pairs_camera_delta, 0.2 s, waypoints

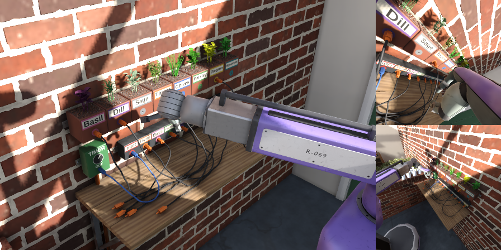R -31 -4 1175, 18 65 74, -8 -74 66, 7, tips 15 29 122, 15 66 123, 6 36 87, -8 32 78, -18 32 70. Base. Camera 878, 0 -85 -53

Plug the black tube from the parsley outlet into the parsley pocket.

position x=-43 y=+49 z=-31 rotation rx=+0.5 ry=-0.9 rz=-11.8 grip=-1 thumb thumb_x=+0 thumb_y=+0 thumb_z=+0 index index_x=+0 index_y=+0 index_z=+1 middle middle_x=+0 middle_y=+0 middle_z=+0 ring ring_x=+0 ring_y=+0 ring_z=-1 little little_x=+0 little_y=+0 little_z=+0 | base forward=+0 left=+0 turn_left=+0.0
